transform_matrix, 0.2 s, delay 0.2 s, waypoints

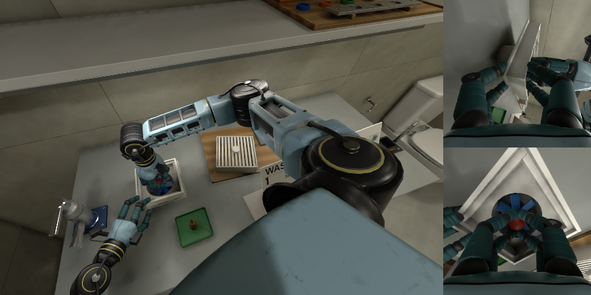R 472 -116 76, 1 0 -100, 38 -92 0, 0, tips 19 -5 131, 19 8 130, -19 6 130, -19 -7 130. L 438 -34 68, 53 -77 -34, 20 -28 94, 27, tips 19 22 130, 19 -21 130, -19 -21 130, -19 22 131. Base. Head -46 52. Camera 106 -55 644, 43 -44 -79, -72 -70 0
right matrix: 0.923 0.384 0.005 0.472 0.384 -0.923 0.001 -0.116 0.005 0.001 -1.000 0.076; gripper: 0.000; thumb: 0.019 -0.005 0.131; index: 0.019 0.008 0.130; middle: -0.019 0.006 0.130; ring: -0.019 -0.007 0.130
left matrix: 0.823 0.197 0.532 0.438 0.568 -0.280 -0.774 -0.034 -0.003 0.940 -0.342 0.068; gripper: 0.027; thumb: 0.019 0.022 0.130; index: 0.019 -0.021 0.130; middle: -0.019 -0.021 0.130; ring: -0.019 0.022 0.131
base: 0.000 0.000 0.000
head: -0.801 0.902

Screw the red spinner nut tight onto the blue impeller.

right matrix: 0.832 -0.554 0.006 0.472 -0.554 -0.832 0.000 -0.116 0.005 -0.004 -1.000 0.076; gripper: 0.001; thumb: 0.018 0.003 0.127; index: 0.019 -0.004 0.125; middle: -0.019 -0.006 0.125; ring: -0.019 0.004 0.125
left matrix: 0.826 0.203 0.525 0.437 0.563 -0.295 -0.772 -0.033 -0.001 0.934 -0.358 0.068; gripper: 0.012; thumb: 0.019 -0.007 0.118; index: 0.018 0.025 0.098; middle: -0.020 0.024 0.097; ring: -0.020 -0.023 0.101
head: -0.797 0.901
